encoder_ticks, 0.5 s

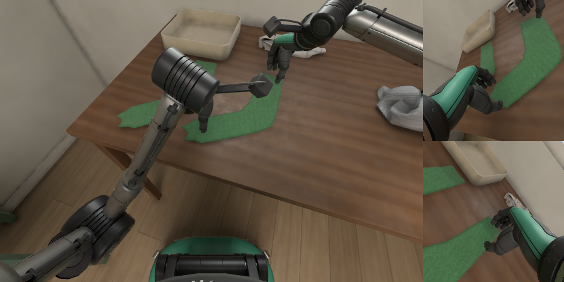R joints 89 51 -75 98 57 -67 44, 627 -191 866, 0 0 -100, 99 10 0, 46, tips 15 16 124, 21 78 125, 4 77 126, -12 79 122, -28 80 109. L joints 37 3 -39 126 -9 -115 37, 452 20 863, 0 0 -100, -100 -4 0, 47, tips 15 -16 124, 21 -77 125, 4 -78 125, -12 -78 122, -27 -81 109. Torso joints 170. Base. Head 0 45. Camera 173 0 1197, 54 0 -84, 0 -100 0
3059,2627,1191,3163,2697,1286,2546,46,15,16,124,21,78,125,4,77,126,-12,79,122,-28,80,109,2463,2077,1603,3486,1951,739,2470,47,15,-16,124,21,-77,125,4,-78,125,-12,-78,122,-27,-81,109,170,0,0,2048,2048,2559

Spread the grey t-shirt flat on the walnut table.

3042,2618,1188,3160,2674,1300,2558,46,15,16,124,21,78,125,4,77,126,-12,79,122,-28,81,109,2447,2086,1598,3479,1947,764,2477,47,15,-15,124,21,-77,125,4,-78,126,-12,-78,122,-27,-80,109,170,0,0,2048,2048,2558
